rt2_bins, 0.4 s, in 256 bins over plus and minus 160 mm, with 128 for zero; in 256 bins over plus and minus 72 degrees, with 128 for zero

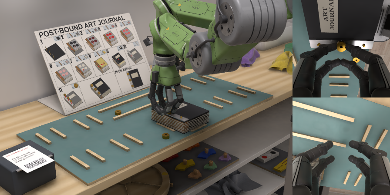R 560 -107 85, 0 0 -100, 27 -96 0, 32, tips 19 -24 147, 18 24 146, -18 24 146, -18 -24 147. L 393 62 69, 0 0 -100, -100 0 0, 16, tips 18 15 146, 18 -16 146, -18 -7 143, -18 5 143. Base. Camera -495 939 626, 69 -62 -38, -67 -74 -2

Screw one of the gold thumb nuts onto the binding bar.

0 128 128 128 128 128 128 191 128 128 128 128 128 128 128 128 128 128 128 128 138 125 127 128 128 52 253 128 128 128 128 128 128 128 128 128 128 128 128 128 128 128
